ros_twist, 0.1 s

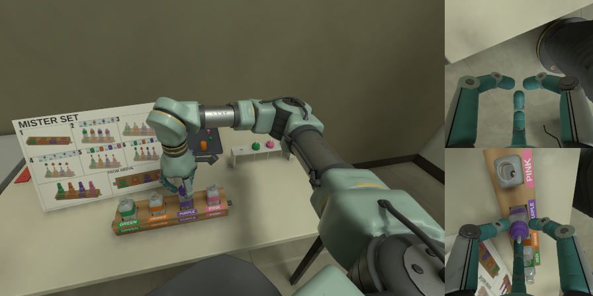R 464 -135 118, 0 -1 -100, -51 86 -1, 35, tips 0 -25 146, 22 13 146, -23 12 147. L 398 288 206, 0 0 -100, -19 -98 0, 15, tips 0 16 132, 14 -8 132, -14 -8 132. Base. Camera 99 -43 573, 66 -40 -64, -52 -86 0

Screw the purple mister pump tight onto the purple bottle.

right_twist: {linear: {x: -0.005, y: 0.003, z: 0.000}, angular: {x: 0.01, y: -0.02, z: 2.04}}
right_gripper: {position: 0.037}
right_thumb: {thumb_x: 0.000, thumb_y: 0.000, thumb_z: 0.000}
right_index: {index_x: 0.000, index_y: 0.000, index_z: 0.000}
right_middle: {middle_x: 0.000, middle_y: 0.000, middle_z: 0.000}
left_twist: {linear: {x: 0.000, y: 0.000, z: 0.000}, angular: {x: 0.00, y: 0.00, z: 0.00}}
left_gripper: {position: 0.016}
left_thumb: {thumb_x: 0.000, thumb_y: 0.000, thumb_z: 0.000}
left_index: {index_x: 0.000, index_y: 0.000, index_z: 0.000}
left_middle: {middle_x: 0.000, middle_y: 0.000, middle_z: 0.000}
cmd_vel: {linear: {x: 0.000, y: 0.000}, angular: {z: 0.00}}
